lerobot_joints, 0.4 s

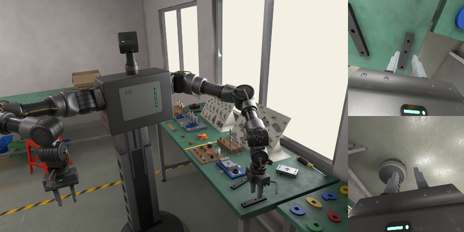R joints 115 70 -122 130 -79 2 -22, 364 -433 217, 0 0 -100, -17 -98 0, 41. L joints 84 29 -118 67 -59 7 33, 598 323 50, 0 0 -100, 99 -16 0, 34. Torso joints 811. Base. Camera 1215 -417 810, -82 45 -36, 50 86 -7
{"right_j1.pos": 115.5, "right_j2.pos": 70.3, "right_j3.pos": -121.8, "right_j4.pos": 130.4, "right_j5.pos": -78.9, "right_j6.pos": 1.6, "right_j7.pos": -22.1, "right_grip.pos": 37, "left_j1.pos": 84.5, "left_j2.pos": 28.6, "left_j3.pos": -118.1, "left_j4.pos": 67.3, "left_j5.pos": -59.4, "left_j6.pos": 7.0, "left_j7.pos": 32.9, "left_grip.pos": 31, "t1.pos": 811.0, "forward.pos": 0.0, "left.pos": 0.0, "turn_left.pos": 0.0}

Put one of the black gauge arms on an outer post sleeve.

{"right_j1.pos": 115.5, "right_j2.pos": 70.4, "right_j3.pos": -121.8, "right_j4.pos": 130.4, "right_j5.pos": -78.9, "right_j6.pos": 1.5, "right_j7.pos": -22.1, "right_grip.pos": 37, "left_j1.pos": 80.5, "left_j2.pos": 26.7, "left_j3.pos": -118.8, "left_j4.pos": 62.4, "left_j5.pos": -56.3, "left_j6.pos": 7.0, "left_j7.pos": 31.1, "left_grip.pos": 31, "t1.pos": 811.1, "forward.pos": 0.3, "left.pos": 0.0, "turn_left.pos": 0.0}
